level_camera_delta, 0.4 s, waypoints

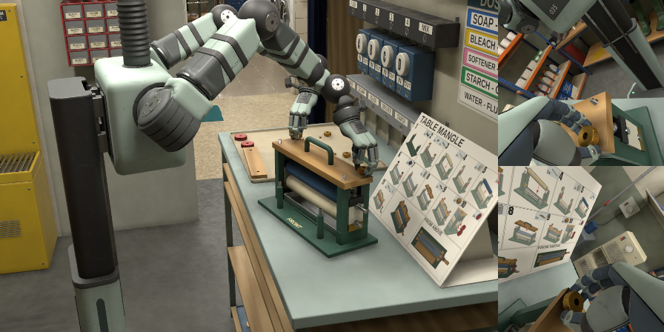R 254 544 1307, -2 100 -2, 53 -1 -85, 21, tips 13 23 104, 21 57 105, 4 56 106, -8 36 47. L 118 545 1573, -3 100 -4, 43 5 90, 21, tips 12 -23 104, 20 -57 106, 5 -55 105, -8 -36 47. Base. Camera 1605, -1 38 93, 100 3 0

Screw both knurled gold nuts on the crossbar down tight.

R500501501500500500510t500493500i500507500m500508500r500499502 L500501500501500501510t500507500i500493500m500493500r500501502 B500500500
